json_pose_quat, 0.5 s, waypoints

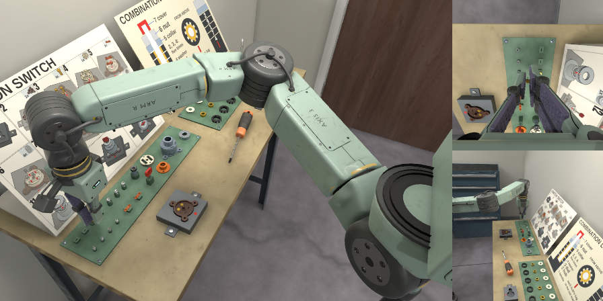R 745 95 886, 1 0 -100, 100 1 1, 5. Base. Camera 359 332 1457, 28 -65 -71, -90 -43 4
{"arm": {"position": [0.745, 0.095, 0.886], "rotation": [0.003, 0.704, 0.711, 0.002], "gripper": 0.005}, "base": [0.000, 0.000, 0.000]}

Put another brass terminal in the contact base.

{"arm": {"position": [0.643, 0.007, 0.887], "rotation": [0.001, 0.700, 0.714, -0.001], "gripper": 0.000}, "base": [0.000, 0.000, 0.001]}
